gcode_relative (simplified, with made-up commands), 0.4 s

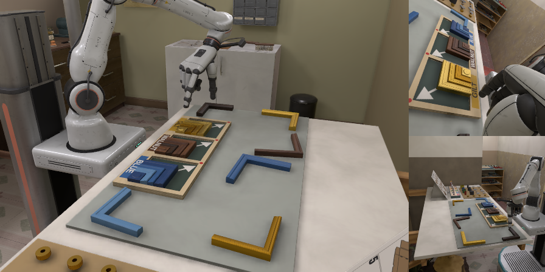R 395 227 84, -1 -4 -100, -39 -92 4, 89, tips 21 -8 176, 21 141 178, 9 62 105, -14 57 94, -30 56 85. Base. Camera 767 -878 472, -28 86 -42, 95 31 0

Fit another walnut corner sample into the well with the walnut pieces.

G91 G1 X-5.6 Y62.1 Z-18.8 A0.7 B-0.1 C17.0 S88.7
